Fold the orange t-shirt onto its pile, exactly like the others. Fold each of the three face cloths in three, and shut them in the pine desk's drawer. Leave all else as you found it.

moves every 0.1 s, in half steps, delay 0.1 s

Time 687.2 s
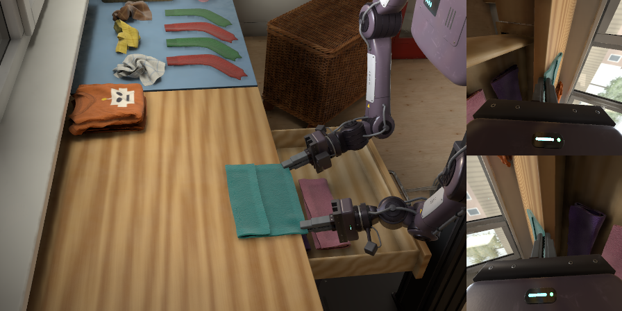C541 R542740517410530469530595505003e602651565 L550740463405530504469405496003e616658420

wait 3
Re508500500
Re524500505
Re534500507
Re537498507
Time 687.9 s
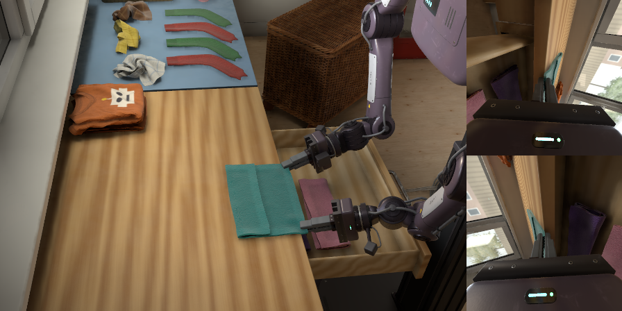C541 R542740517410530469530595505003e604651565 L550740463405530504469405496003e616657420

Re537498504
Re538498503
Re537498501
Re537498498
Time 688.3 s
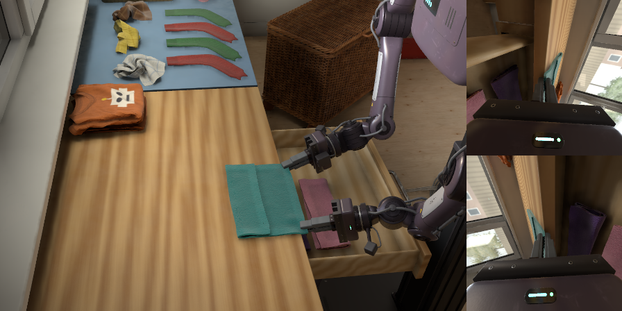C541 R542740517410530469530595505003e612650566 L550740463405530504469405496003e616657420

Re538498497
Re538498494
Re538498491
Re537498490
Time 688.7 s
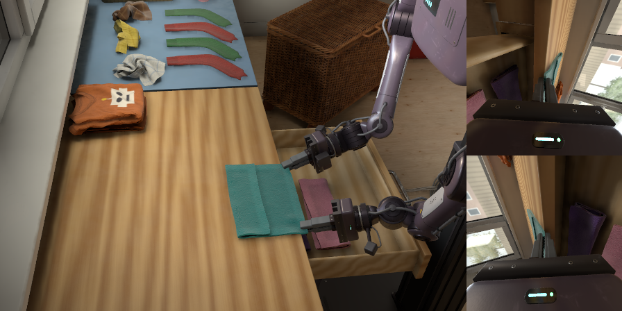C541 R542740517410530469530595505003e620650565 L550740463405530504469405496003e616658420

Re534498487
Re534498484
Re533498483
Re532498481
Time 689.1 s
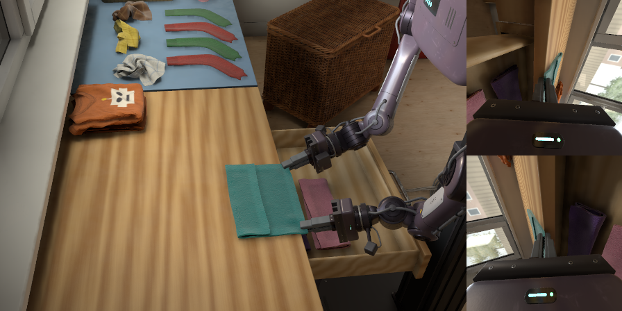C541 R542740517410530469530595504003e628649562 L550740463405530504469405496003e616658420

Re530498477
Re529498475
Re525500474
Re524500472
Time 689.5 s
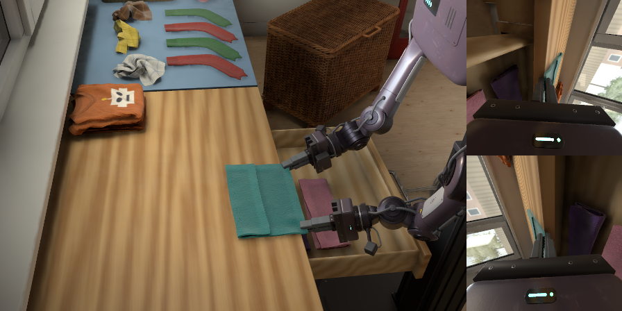C541 R542740517410530469530595505003e635649557 L550740463405530504469405496003e616657420

Re521500470
Re518500469
R500496500500500494500e521496478 L501498499502500496500
R500488500502500484500 L500488500503500486500
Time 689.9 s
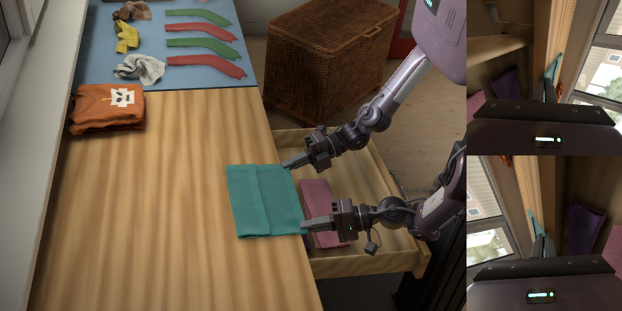C541 R542740517410530469530595505003e640648551 L550740463405530504469405496003e616657420

R497480500504500477500 L499480499504500477500
R496476498504500477500 L496476498504500475500
R494474497502500476500 L496476498505500476500
R493476498504500475500 L494476500505500476500
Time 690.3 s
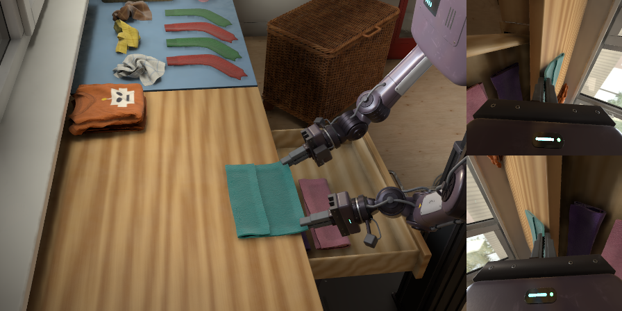C541 R542736517415543470543590506003e646645552 L549736463410544504456410494003e610655406

R492476500505500473500 L493476498504500475500e469474444
R490474498504500472500 L490474498504500472500
R486474497504500469500 L487474498505500470500
R483474497505500470500 L484474498507500469500
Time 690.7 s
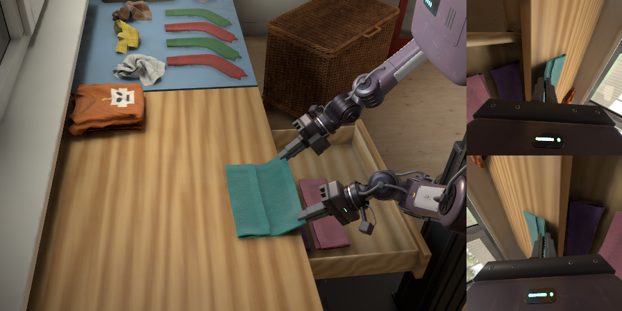C541 R539731517426560471561579509003e648642556 L547731462421561506439421491003e604650394

R482474495505500470500 L482474498505502468500
R482476495504500469500e473516501 L479476498504502469500
R479482498504500469500 L479482498505500470500
R480488497505500468500 L479486498505500468500
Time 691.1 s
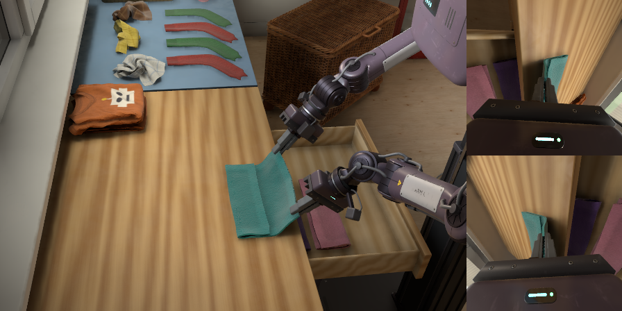C541 R535725516444578474579560511003e642645557 L542725462439579509421440489003e603643382

R477488496505500468500 L479488498505502465500
R475490496504500466500 L476490495504502466500
R475492499505500465500 L476494492504500466500
R475494496505500465500 L476496495505500465500e499532561
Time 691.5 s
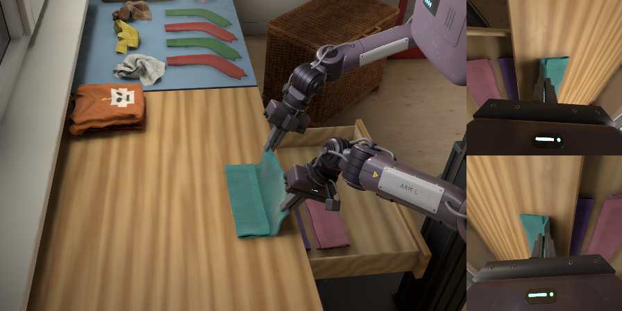C541 R529723515464591477591539513003e628653552 L536722461459591512409461487003e608647386

R475496496505500465500 L476498495505500465500
R473498495504500466500 L476498495504500466500
R475500494505498468500 L479502495505502468500
R476502492504498469500 L477502496504502469500
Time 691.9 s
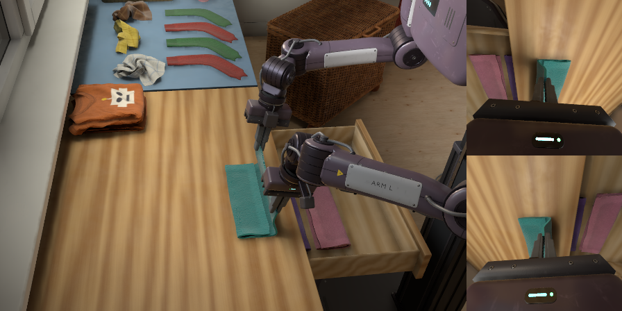C541 R523722515485597480598518513003e614657540 L531722460480597515403482485003e605651398

R476506492505500470500e413494436 L476504498504500469500
R478508494505500470500 L476508498504500469500
R478510494505500470500 L477510496505502470500
R477510496505500470500 L479510498504502472500
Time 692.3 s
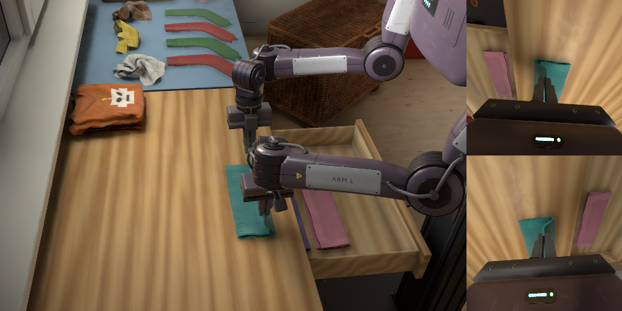C541 R518724514508598483599494514003e595657526 L525724459503598518401506485003e590649411

R479512498504500475500 L482512498504500475500
R480516497502500482500 L480516497503500480500
R483520497503500486500 L482520495500500486500
R483522497503500489500 L480522494500498489500e438434545
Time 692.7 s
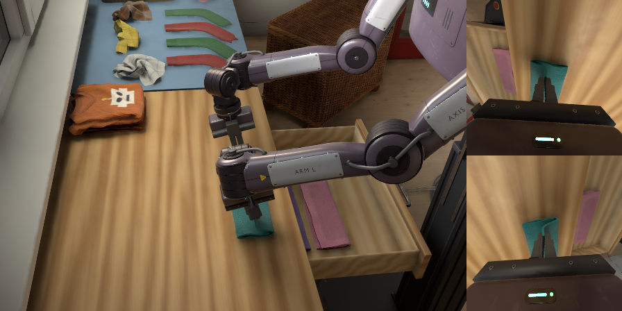C541 R512727513527595486596475514003e579652527 L520727459522595522404525487003e573638419

R483522497502500490500 L479524495500500492500e452442542
R486520497500500489500 L483524497499502493500e479472530
R489514497502500490500 L493518496499500490500e504500521
R493506498503500492500 L497510494499500490500e513512526
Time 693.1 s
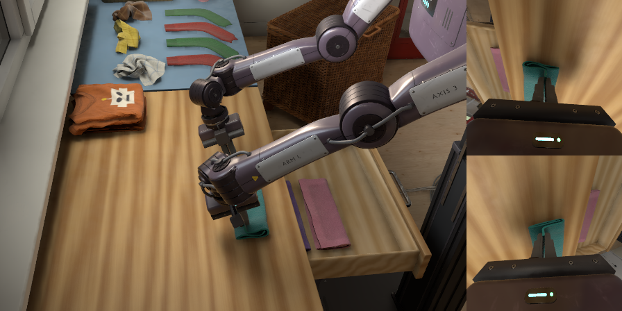C541 R508733512536592487593466514003e566646531 L514732458529593522406532487003e564628427

R496500498502500493500 L509502495500500492500e515512530
R500498500 L516496496502498493500e511508520
Le504502507
R504496499
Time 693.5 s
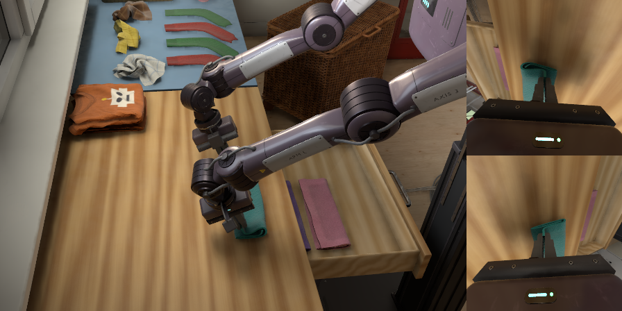C541 R506734512541591488591461514003e559640531 L514734459536590523409539487003e566630433

hold
hold
L509494495
hold
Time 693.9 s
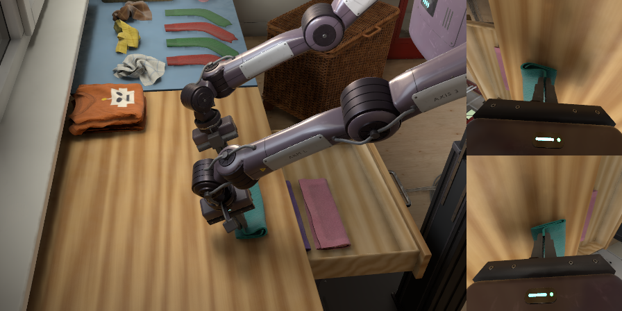C541 R506734512541591488591461514003e559640531 L514734458536590523409539487003e566630433

R507494499
hold
hold
hold
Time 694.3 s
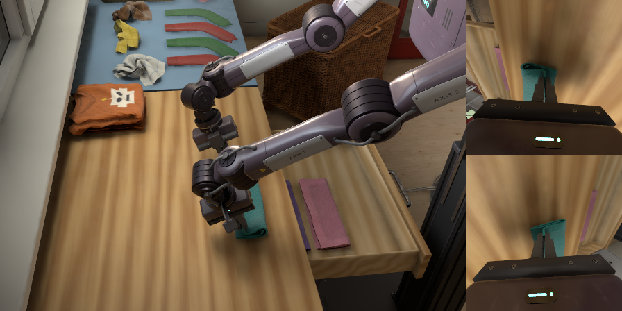C541 R506734512540591488591461514003e560640531 L514734458536590523409539487003e567630433

hold
R507492499500500500510 L504494499498502504510e485484484
R510490499501502501515 L510490499498502504515e477474472
R510490499 L513484496e485484478
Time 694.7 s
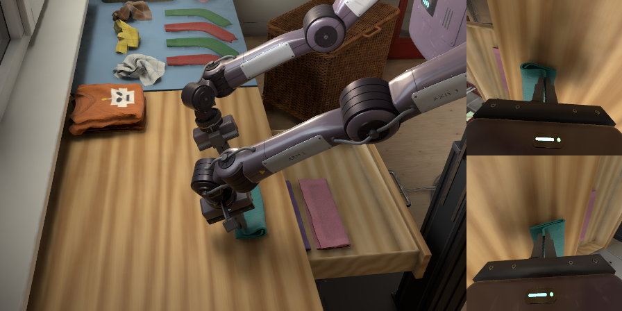C541 R507733512540591488591461514003e560641531 L513734458534591522408538487003e566629432

R504492499500500503500 L511486495501498501500e498500486
R497492497500500506500 L502488496500498506500e505510490
R492492497498500510500 L496490496498500510500e510514493
R485492495498500510500 L489490497500500511500e511516495
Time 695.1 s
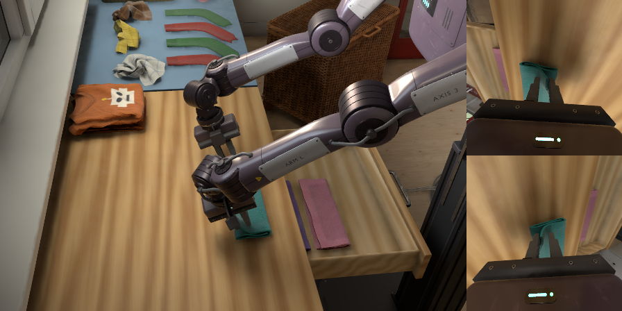C541 R506732512537592488593465513018e563643531 L513732458531592522407535486018e564628428

R480492494498500513500 L483490494500500511500e511514495
R478490494498500516500 L479490492498500513500
R479488495498500516500 L479486492497500517500
R482486495498500518500 L485484492498500518500
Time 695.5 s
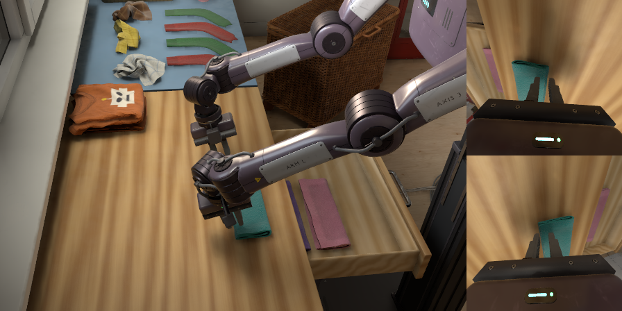C541 R501731511527595487596474513018e565645531 L508731457523595520404526486018e567632427

R490486495498500518500 L490484495498500518500
R499482493495500518500 L497482500498500518500
R506478495495500518497 L507478507498500518497e539534483
R513478493498500518500 L514478512498500518500
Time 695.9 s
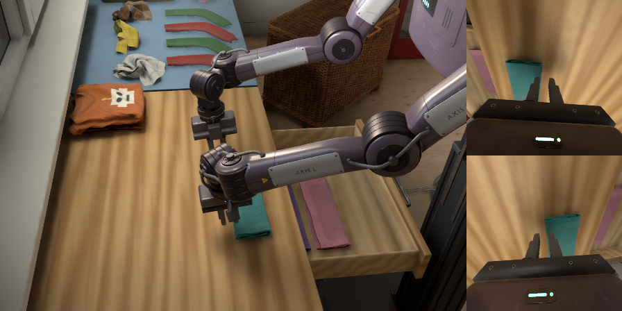C541 R499727510514598484598488514018e571648531 L506728456509598518402512486018e575640423

R517480492499500517500 L515480513498500518500
R520488492498500518493 L517488512498500518495
R524496494497500520493 L521496511498500518493
R531504495497500520500 L529502511498500518500
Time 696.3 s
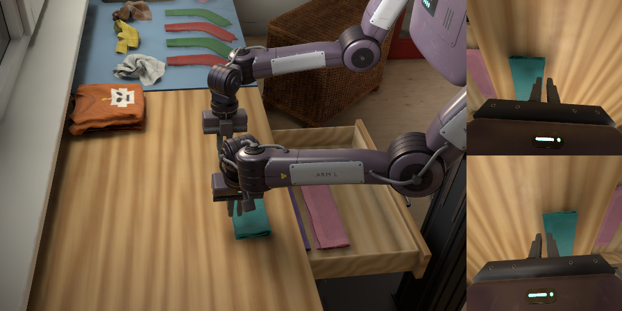C541 R502724509500599483599502514005e583654532 L509724459495599516401497486006e586648419

R537508496497500520495 L536506512497500520494
R544512497497500520500 L544514511498500521500
R544514497497500517500 L546516511499500520500
R530510497498500510500 L531510507500500511500
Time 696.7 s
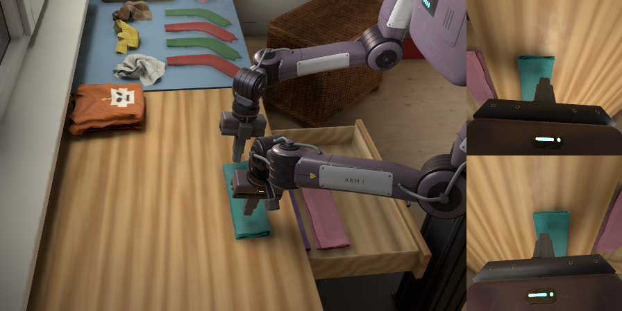C541 R512727508484597481597519514000e602657542 L519727462479597514403481486000e602653408

R510504499 L510504502
hold
R499500501500500500500
R503498500
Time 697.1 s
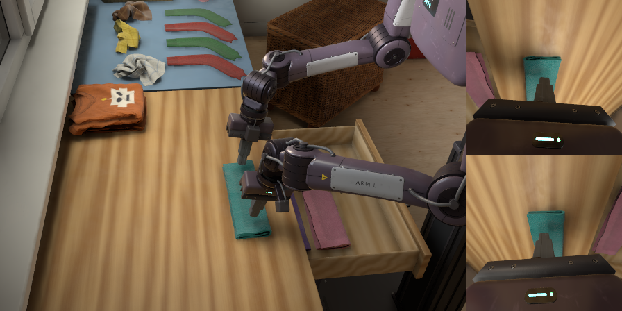C541 R513728508483597480597520514000e604657543 L520728463477596514403479486000e603654407

hold
R506498500 L506496500
R504500502
L503498500
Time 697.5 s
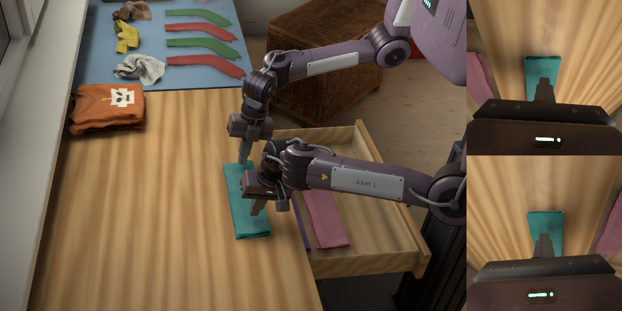C541 R513728508483596480597520514000e604657544 L520727463477596514403479486000e603654407

hold
hold
hold
R501508499 L503508500
R501518499499498501500 L503518500
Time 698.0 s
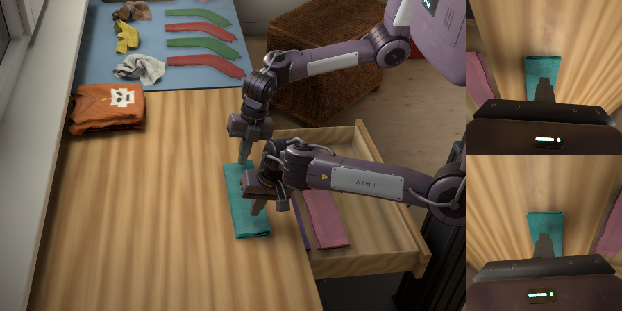C541 R513728508483597480597520514000e604657544 L520728463477596514403479486000e603654407

R500520500 L503522500
R500520500 L503522500
R500520500 L503522500
R503520500501500501500 L503520500
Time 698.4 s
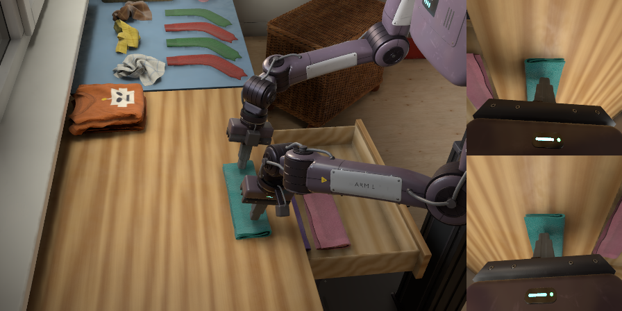C541 R513732508483596479597521514000e603657545 L521732463478596514403480486000e602653407

R501510499
L503502500
R501498499
hold
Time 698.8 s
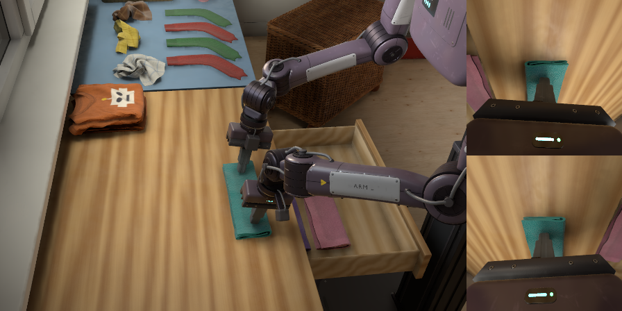C541 R513735508482596480597521514000e602657546 L521735463477596514403479486000e602653407

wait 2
R499498499 L501500499
hold
R499498499 L500500500
hold
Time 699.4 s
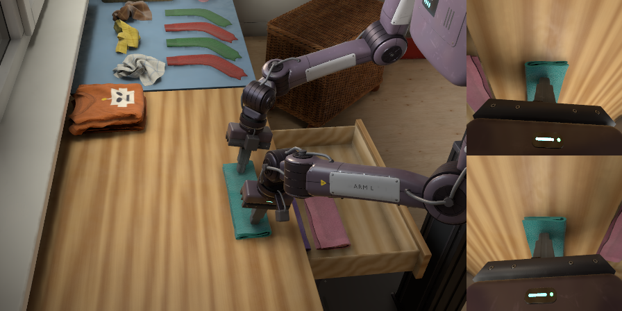C541 R512735508482596480597521514000e602657546 L520735463477596514403479486000e601653408

R501500499
hold
R506498500 L506498500
R511500500 L510498502
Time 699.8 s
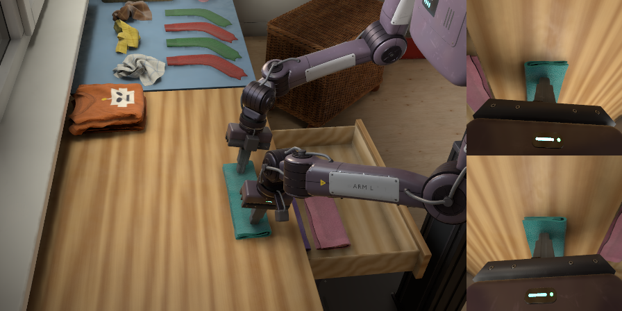C541 R512735508482596480597521514000e602657546 L520735463477596514403479486000e601653408

R517502501500502500500 L514500500
R518502502 L516502502
R520504503 L516502502500502500500
R518504502 L518502502
